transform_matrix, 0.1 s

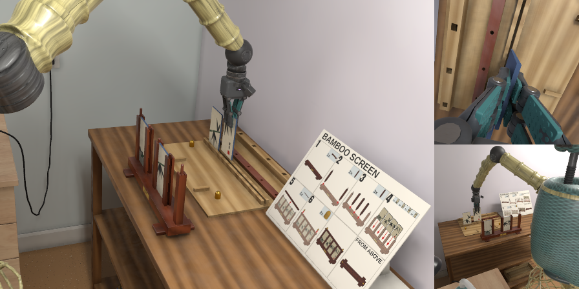R 831 -455 170, 0 0 -100, -71 70 0, 4. Base. Camera -718 -955 849, 85 30 -43, 37 -92 10
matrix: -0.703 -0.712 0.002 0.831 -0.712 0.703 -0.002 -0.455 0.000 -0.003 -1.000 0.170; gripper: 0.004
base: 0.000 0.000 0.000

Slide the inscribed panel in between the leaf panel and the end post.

matrix: -0.702 -0.712 0.000 0.802 -0.712 0.702 -0.003 -0.454 0.002 -0.002 -1.000 0.201; gripper: 0.000
